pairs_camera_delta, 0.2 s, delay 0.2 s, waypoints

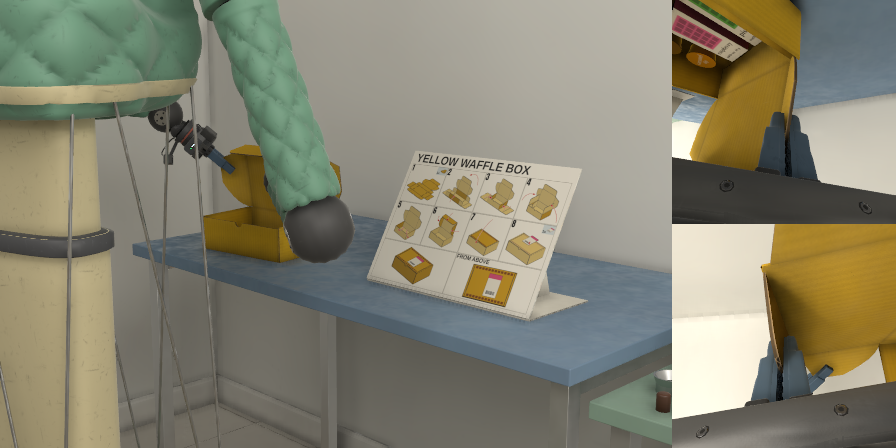R -119 -161 2271, -3 -32 95, 12 94 32, 2. L -270 -142 2443, 76 63 16, 6 -31 95, 2. Base. Camera 509, -1 -98 -19

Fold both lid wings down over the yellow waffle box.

R: position x=+5 y=+7 z=+2 rotation rx=+4.1 ry=+0.6 rz=-3.5 grip=-2 | L: position x=+4 y=+0 z=-5 rotation rx=-0.5 ry=-0.8 rz=-1.2 grip=-2 | base forward=+0 left=+0 turn_left=+0.0
